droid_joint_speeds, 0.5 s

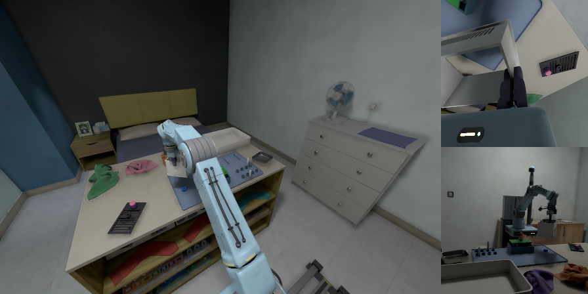R joints 1 47 4 57 -30 91 -73, 704 14 246, 0 0 -100, -76 65 0, 2. Torso joints 516. Base. Camera 18 138 728, 74 -44 -50, -51 -86 0

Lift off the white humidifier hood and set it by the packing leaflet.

[-0.09, 0.14, 0.18, 0.07, -0.07, -0.25, -0.45, 1.00, 0.000, 0.000, 0.000, 0.000]
